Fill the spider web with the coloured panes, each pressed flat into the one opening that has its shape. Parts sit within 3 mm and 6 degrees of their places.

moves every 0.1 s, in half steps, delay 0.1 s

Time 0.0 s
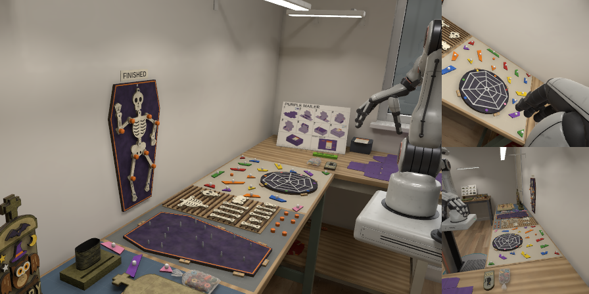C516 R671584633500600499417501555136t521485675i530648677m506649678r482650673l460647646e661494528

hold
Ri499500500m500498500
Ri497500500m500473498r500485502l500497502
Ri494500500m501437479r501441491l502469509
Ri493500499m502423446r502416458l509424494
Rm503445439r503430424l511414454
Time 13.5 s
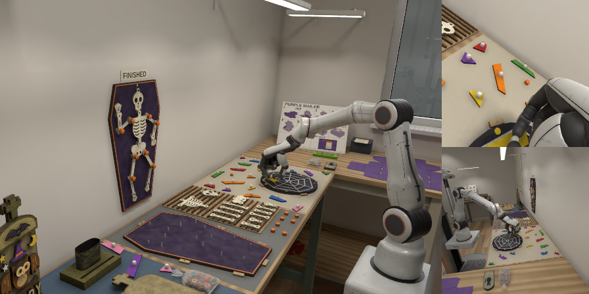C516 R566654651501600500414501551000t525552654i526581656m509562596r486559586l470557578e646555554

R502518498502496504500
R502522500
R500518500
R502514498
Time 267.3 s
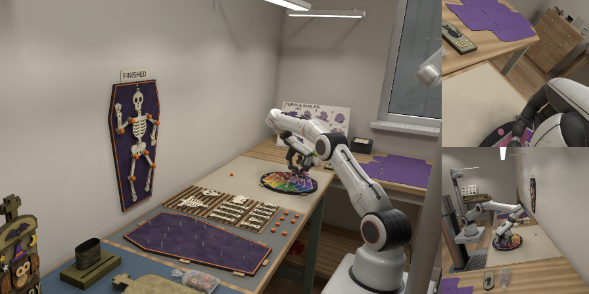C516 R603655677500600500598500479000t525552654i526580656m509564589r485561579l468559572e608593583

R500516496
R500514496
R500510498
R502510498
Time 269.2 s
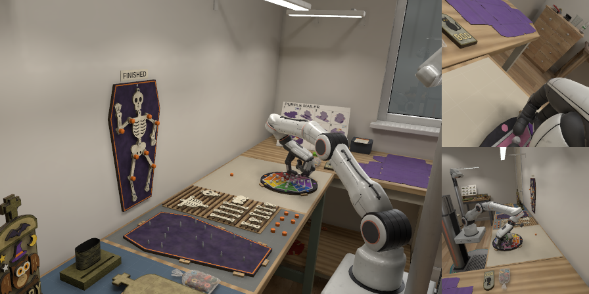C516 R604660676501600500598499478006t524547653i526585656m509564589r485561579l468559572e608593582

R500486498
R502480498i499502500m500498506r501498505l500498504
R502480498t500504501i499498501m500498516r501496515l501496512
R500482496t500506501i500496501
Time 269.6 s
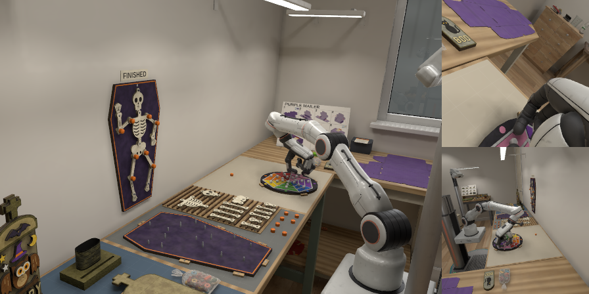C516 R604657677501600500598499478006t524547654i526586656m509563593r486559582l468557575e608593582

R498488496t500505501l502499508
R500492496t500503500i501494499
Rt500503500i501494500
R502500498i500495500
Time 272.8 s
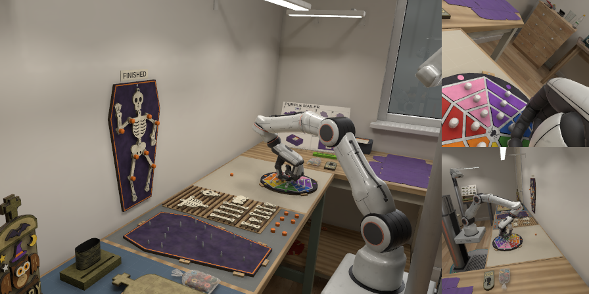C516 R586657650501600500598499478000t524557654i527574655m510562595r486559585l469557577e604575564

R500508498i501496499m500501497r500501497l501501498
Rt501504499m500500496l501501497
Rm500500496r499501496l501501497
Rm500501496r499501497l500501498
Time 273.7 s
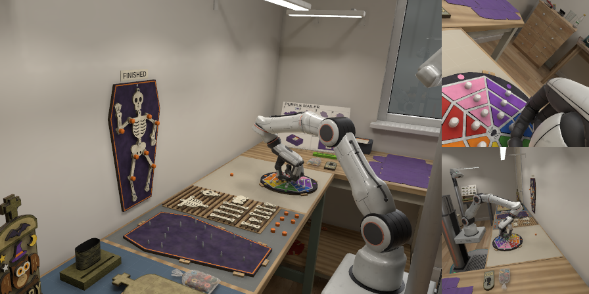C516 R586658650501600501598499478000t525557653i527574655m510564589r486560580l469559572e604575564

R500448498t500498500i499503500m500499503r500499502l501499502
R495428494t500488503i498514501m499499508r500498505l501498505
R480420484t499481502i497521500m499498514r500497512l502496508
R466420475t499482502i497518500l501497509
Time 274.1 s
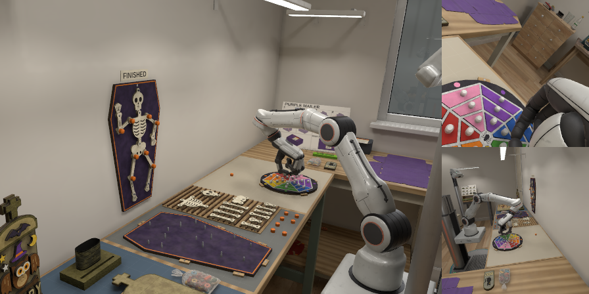C516 R585648649501600500598499478000t525554654i526578656m509563593r486559582l469558574e605573563

R455422466m500500507
R450430462t500497499m500500503r500500503l500500504
R461450471i500501500r500500502
R474474482
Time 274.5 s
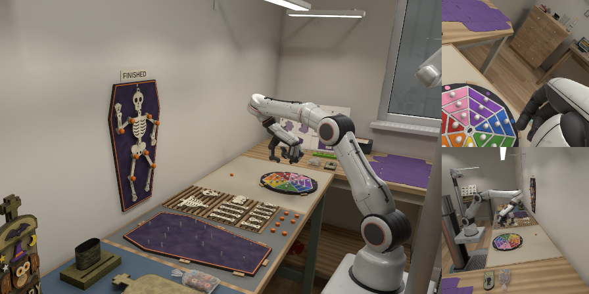C516 R577631643501600501598499478021t524536656i524596656m509562604r486557592l470555583e602573560

R489492491t500500499
hold
hold
hold
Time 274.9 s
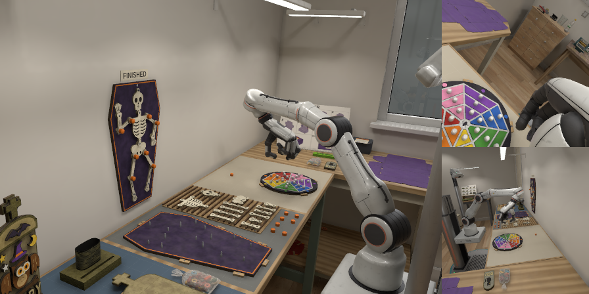C516 R573628640501600500598499478021t524537654i524597656m509562605r486557593l470555585e600573560

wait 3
R504500498
hold
R502498498
hold
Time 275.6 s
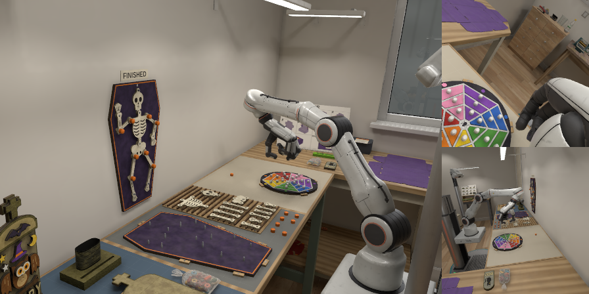C516 R573628640501600500598499478021t524537654i524597656m509562605r486558593l470555585e601573560

hold
hold
hold
hold
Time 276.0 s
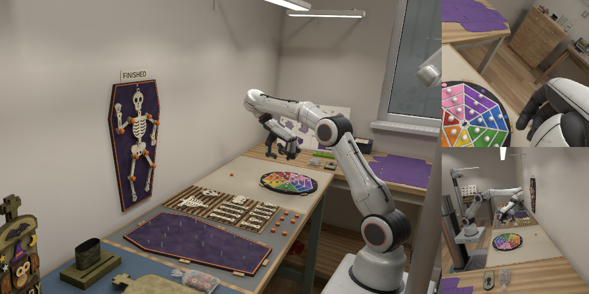C516 R573628640501600500598499478021t524537654i524597656m509562605r486557593l470555585e601573560

hold
hold
hold
hold
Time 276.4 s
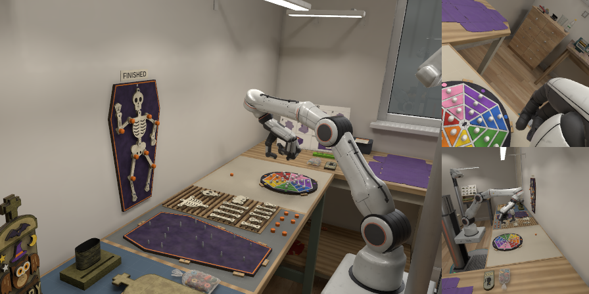C516 R573628640501600500598499478021t524537654i524597656m509562605r486557593l470555585e601573560

done
